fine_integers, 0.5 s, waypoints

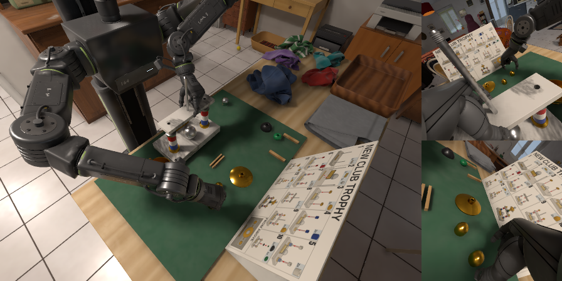R 645 -141 61, 0 0 -100, 71 71 0, 34, tips 13 7 105, 13 71 106, 5 37 62, -8 33 55, -18 33 50. L 403 3 188, 0 -29 -96, -100 0 0, 33, tips 14 -8 105, 13 -70 105, 5 -38 52, -8 -36 47, -18 -35 42. Base. Camera 777 -321 657, -39 47 -79, 74 67 3
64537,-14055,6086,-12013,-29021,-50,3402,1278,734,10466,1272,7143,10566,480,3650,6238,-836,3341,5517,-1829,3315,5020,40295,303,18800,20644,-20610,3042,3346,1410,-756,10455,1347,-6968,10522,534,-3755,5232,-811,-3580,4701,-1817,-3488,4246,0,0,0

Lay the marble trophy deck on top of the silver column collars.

64519,-14066,6095,-12013,-29023,-41,3417,1286,682,10466,1276,7163,10566,480,3719,6242,-838,3333,5514,-1816,3324,5022,40263,386,17579,20682,-20580,3035,1832,1590,-3874,9746,1619,-3785,9710,532,-3757,5224,-828,-3516,4683,-1791,-3488,4238,-7,8,1
